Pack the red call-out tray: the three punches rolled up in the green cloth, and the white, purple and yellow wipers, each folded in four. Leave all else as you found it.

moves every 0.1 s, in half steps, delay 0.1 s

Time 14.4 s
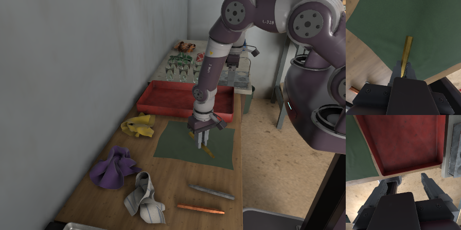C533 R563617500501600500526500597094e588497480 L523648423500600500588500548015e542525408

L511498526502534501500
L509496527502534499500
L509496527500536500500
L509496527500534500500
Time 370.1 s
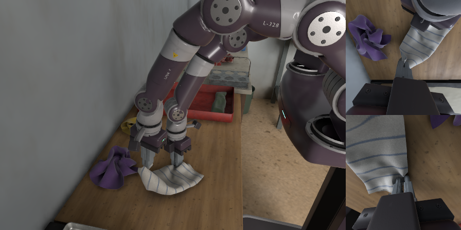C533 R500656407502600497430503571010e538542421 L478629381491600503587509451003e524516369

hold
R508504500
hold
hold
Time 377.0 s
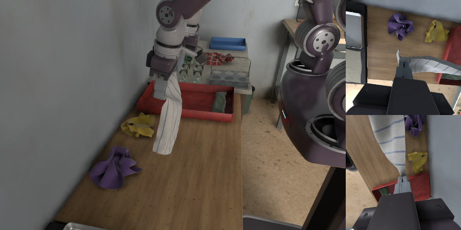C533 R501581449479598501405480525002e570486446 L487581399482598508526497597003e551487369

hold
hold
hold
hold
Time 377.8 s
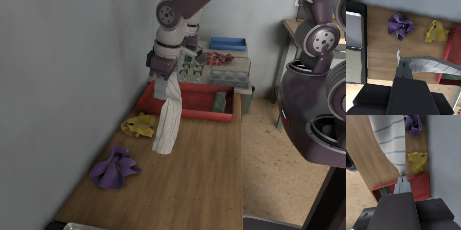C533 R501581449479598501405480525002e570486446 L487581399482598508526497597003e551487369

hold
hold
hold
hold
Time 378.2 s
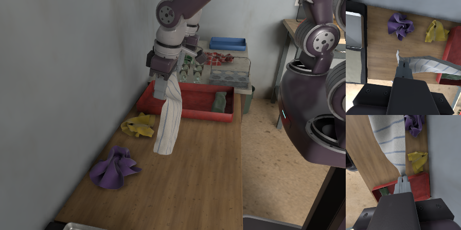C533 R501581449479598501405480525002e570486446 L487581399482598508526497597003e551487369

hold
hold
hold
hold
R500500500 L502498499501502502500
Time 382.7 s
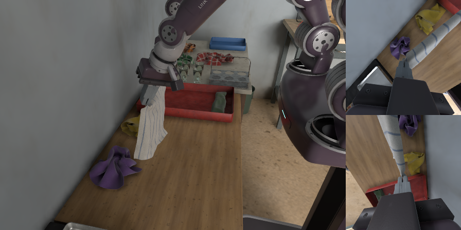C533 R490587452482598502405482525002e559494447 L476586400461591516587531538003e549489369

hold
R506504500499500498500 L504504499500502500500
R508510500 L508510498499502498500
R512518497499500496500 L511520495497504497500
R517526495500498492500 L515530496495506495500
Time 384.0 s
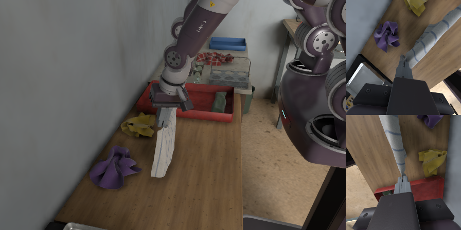C533 R502605449496600500403496525002e555499446 L489605396477597510593518531003e543495372

R539536490498500492500 L537534490494496487500
R539532490498500494500 L539532490494494487500
R541530491500500494500 L541532489494492487500
R541530491 L543532489494488487500
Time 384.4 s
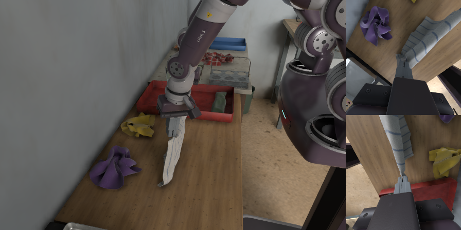C533 R510613447501600500403501525002e554502446 L496613394487599506593510534003e541498374

R543530491501500496500 L543530489495488489500
R543528489500500494500 L543530489497488488500
R543530489 L543532489496488486500
R541530489501500496500 L541530489494488487500
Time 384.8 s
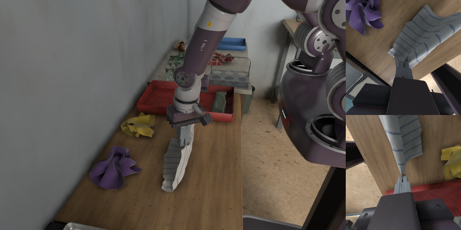C533 R519620445505600500403505525002e554503444 L505620392496600502590503543003e540501376

R537526490501500496500 L535526491495488489500
R533522493499500496500 L531522492496490491500
R524514496499500496500 L523516494498494494500
R515508496 L515508496499496496500
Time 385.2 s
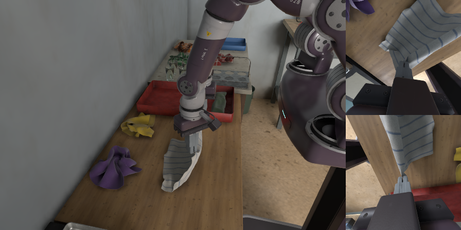C533 R526625443508600500403507525002e553505443 L511625391503600498587498549003e538504378

R508504498 L510504497
hold
L502498499
hold
hold
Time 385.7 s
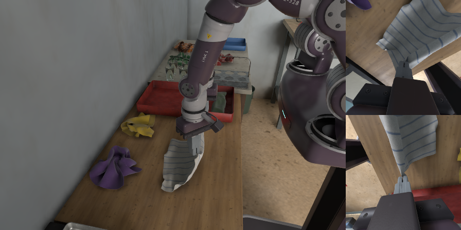C533 R527626442509600500404508525002e553506443 L514626390505600498586497551003e537505378

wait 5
R503498497500498500500 L505498497
R504496493 L508496492499498498500
R505494488499496498500 L511492487499496496500
R506492484499494498500 L516490481497494495500
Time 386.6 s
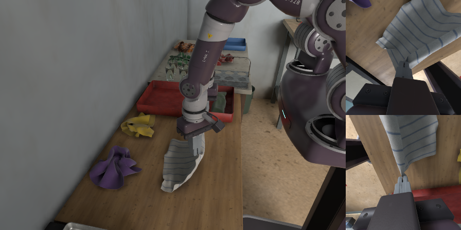C533 R528626442509600500403509524002e553506442 L514626389505600498586496551003e537505378

R507490480499492498500 L519490476496494493500
R508490477499492498500 L522490473496492493500
R510492477499494498500 L524490475496490493500
R513494480501494498500 L527492476494488493500
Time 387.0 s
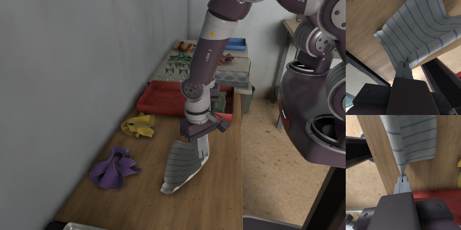C533 R529624437510599500402510519002e554505440 L518624384510599496582494556003e538503375

R517498485501494496500 L530498482494486493500
R520500489500494494500 L531502485494482493500
R521502492498494494500 L528506490492482494500
R520504497499496496500 L525506493492484494500
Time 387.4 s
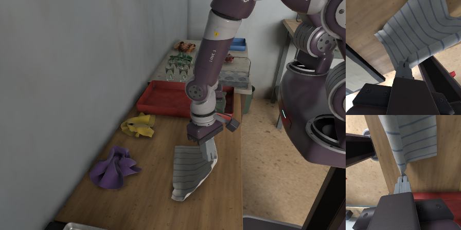C533 R532624434514599502402513515002e554504437 L524624380516599493575493566003e539502374

R516504498501498498500 L520504497495488495500
R512502499501498498500 L516502498498492499500
L510502497500496500500
L504500499
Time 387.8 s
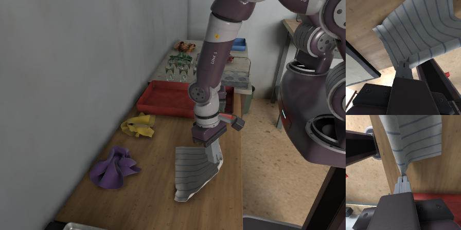C533 R535625434516599502402515513002e554505436 L528625380518598491570494572003e539503375

hold
hold
hold
R498500499 L498500499500496500500
R493504496 L495502495500494500500
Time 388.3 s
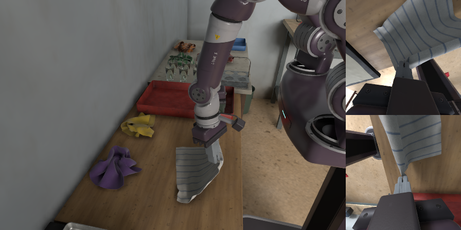C533 R535625434516599502402515513002e554505436 L528625380519598491569493572003e539503375

R484508494500498500500 L490508492498490501500
R477510492500496500500 L483512490498484501500
R470514489498496501500 L478514487498480501500
R465516486498496501500 L476516486496478501500
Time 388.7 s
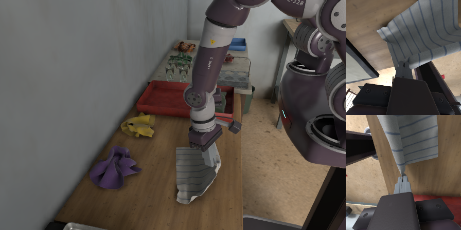C533 R530627432516599502402516511002e552507435 L525627378520598492562494578003e536505374

R463518487500496500500 L476518486497476503500
R466520488501496502500 L476518486497476503500
R466522488499496502500 L476522486497474503500
R466524490499496502500 L474524488497474505500
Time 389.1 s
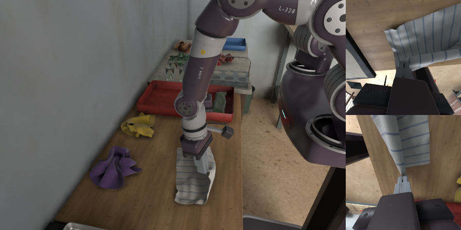C533 R522632429516599502402516508002e548513433 L519632375520598493547496588003e531509371

R467526492 L473524491497476505500
R469526492499498502500 L475524490497476505500
R469526492499498504500 L477526490497474505500
R469526492499498504500 L475526490497476505500
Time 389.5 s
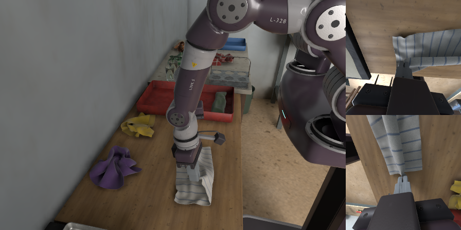C533 R515638427515599502401515506002e543521432 L513637373518598495530499595003e527515369

R471528493 L475528492499478504500
R474530495499498502500 L478532494500480506500
R477532498499498504500 L478534495500484508500
R477532500 L481534497500486508500
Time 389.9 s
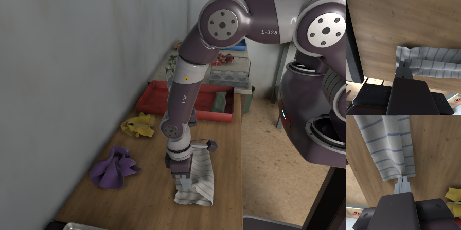C533 R508644426514599502401514505002e540529431 L507645371516599497514501599003e523521368

R481530499499500504500 L483532498500488508500
R485526500499500504500 L487528499500490506500
R490518501 L492520500499492504500
R494512500 L496512499499496504500
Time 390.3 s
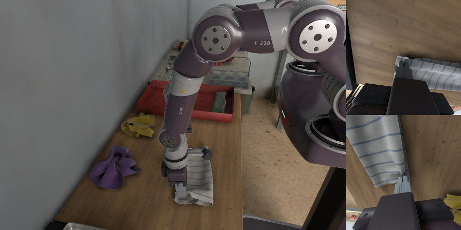C533 R504651426512599501401512505002e538536431 L504652370512599498506502600003e520528367

R498504501501500502500
hold
hold
hold
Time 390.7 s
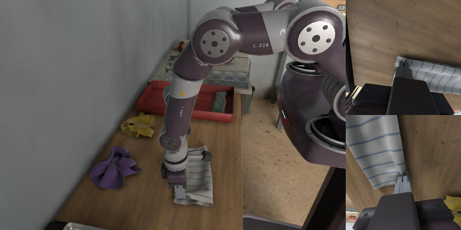C533 R503652425511599502401511505002e537538431 L503653370510599498505502600003e520529367

R500500500500500500514 L500500500500500500514
R498500501500500500513 L500500500500500500515
R496500501 L501500498
R494496502501500502510 L503496495500500500507
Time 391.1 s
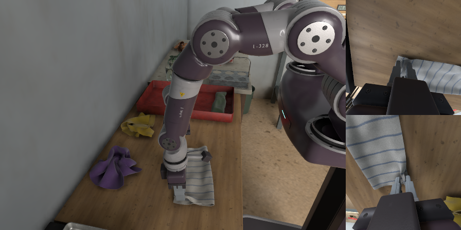C533 R503652425511599502401511505015e537539431 L503653370510599498505502600018e520529367

R493490504 L500488494
R496482507499504502513 L499480490
R503476510499514502500 L496472491501502502500
R513476511501524504500 L494466493501506502503
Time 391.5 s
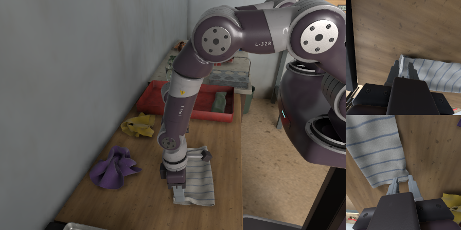C533 R501650426510600501401509507028e537537432 L502650368510599498505502600025e520528366

R520476513502530506500 L494464493501506502500
R523476515500532506503 L494464493501506504500
R523474515500532506500 L494464493501508504500
R523476517502532506500 L495464495501508502500
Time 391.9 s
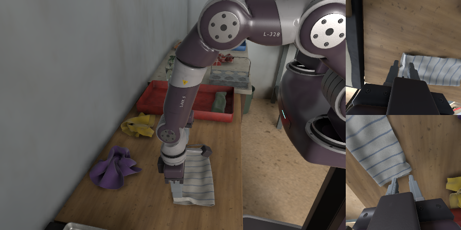C533 R505645429505600500405505529031e539530434 L501643367508600498510501600028e522521364

R523476515501534504500 L495464495501506502500
R523476515501532504500 L494464493501506502503
R520480511501524504500 L495470495502506501500
R515486509501518504503 L497478497501504502500
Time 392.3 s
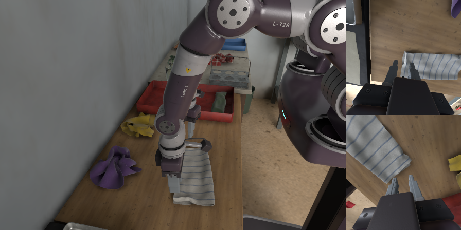C533 R510640432501600500414501551031e543522436 L499636365506600499515500599031e525515362

R507492504501510502500
L500496500
R502500501
hold
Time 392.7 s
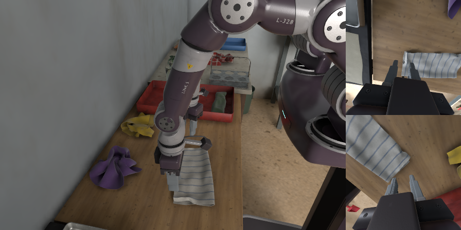C533 R511639433499600500417500556034e544520436 L498634365505600499516500599031e526513361

hold
hold
R502500499500504500500
R502500499498510501500
R504502499498516499500
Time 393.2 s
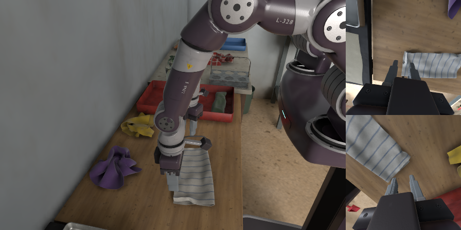C533 R511639433500600500418500557034e544520436 L498634365505600499516500599031e526513361

R505504497498520499500
R507506494498526499500
R507506494498532499500
R507508496498534499500
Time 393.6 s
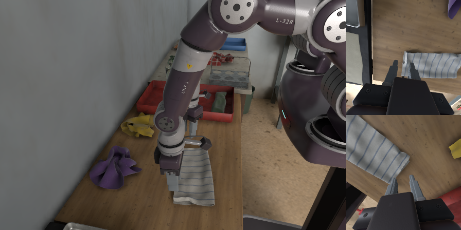C533 R511640432501600498428501569034e544521436 L498634365505600499516500599031e526513361

R505508495498532501500
R505508495498532501500
R507506494498534499500
R507506494498534499500
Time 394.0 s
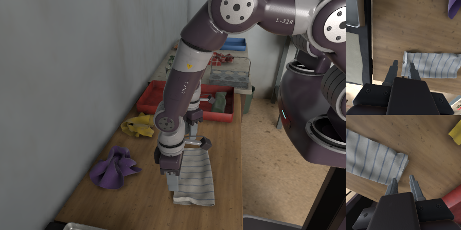C533 R512642431500600497447503585034e543522436 L498634365505600499516500599031e526513361

R507508494498532499500
R507508496498532499500
R507506494498532499500
R507506494498534499500
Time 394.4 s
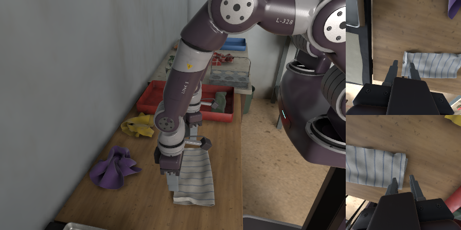C533 R513644430501600496467504594034e543524436 L498634365505600499516500599031e526513361

R505508495498532499500
R505506497498528499500
R505504497498524501500
R505504497498518501500
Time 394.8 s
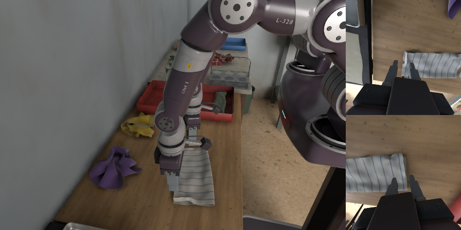C533 R514646428501600494493506600034e542525435 L498634365505600499516500599031e526513361

R503502497498512501500
hold
hold
R502504501
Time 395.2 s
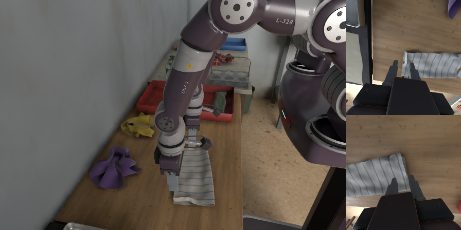C533 R514647428500600493503507600034e542525435 L498634365505600499516500599031e526513361

R502510501
R502516499
R501520498
R502522499
